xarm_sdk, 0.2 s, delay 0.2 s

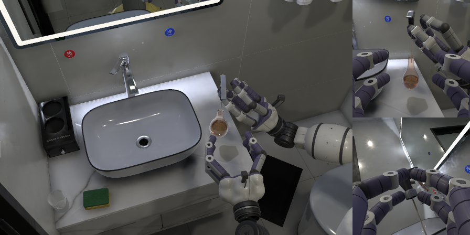R 909 -134 964, 40 64 66, 91 -22 -34, 0, tips 29 -15 230, 29 10 229, -29 26 234, -29 -27 234. L 747 -70 882, 97 -23 0, -23 -97 0, 100, tips 29 63 235, 29 -63 234, -29 -63 235, -29 63 235. Camera 144 326 2032, 55 -18 -81, -34 -94 -3
right.set_servo_cartesian([909.4, -134.2, 963.6, -27.2, -42.0, -84.6])
right.set_gripper_position(1)
right.move_thumb(29.5, -15.5, 230.3)
right.move_index(29.5, 10.5, 228.8)
right.move_middle(-29.5, 26.5, 234.0)
right.move_ring(-29.5, -27.1, 234.5)
left.set_servo_cartesian([746.5, -69.5, 882.3, 149.2, -89.7, 17.6])
left.set_gripper_position(422)
left.move_thumb(29.5, 62.7, 234.8)
left.move_index(29.5, -63.1, 234.4)
left.move_middle(-29.5, -62.8, 234.8)
left.move_ring(-29.5, 62.9, 234.8)

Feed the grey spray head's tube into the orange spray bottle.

right.set_servo_cartesian([910.8, -135.3, 917.2, -27.4, -41.9, -84.8])
right.move_thumb(29.5, -16.2, 230.4)
right.move_index(29.5, 10.4, 228.9)
right.move_middle(-29.5, 9.8, 228.5)
right.move_ring(-29.5, -9.6, 228.6)
left.set_servo_cartesian([746.6, -69.4, 882.4, 145.1, -89.7, 21.6])
left.move_thumb(29.5, 62.7, 235.0)
left.move_index(29.5, -62.4, 234.8)
left.move_middle(-29.5, -63.0, 234.9)
left.move_ring(-29.5, 63.1, 234.8)
